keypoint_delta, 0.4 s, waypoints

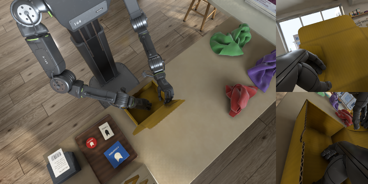R -30 930 296, 1 100 0, 99 -1 11, 69, tips 12 -2 104, 18 80 105, 3 80 104, -11 81 103, -23 80 90. L 85 821 287, -6 74 -67, -58 53 63, 26, tips 12 -19 104, 18 -60 105, 4 -57 105, -10 -57 101, -23 -61 92. Base. Camera 944, -5 92 38, 100 6 0

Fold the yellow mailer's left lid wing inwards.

R499502500502500501493502501t500500500i500500500m501500501r500500500l500501499 L465497537472529539524478472t500521500i500479500m500463497r500471499l501482498 B500500500
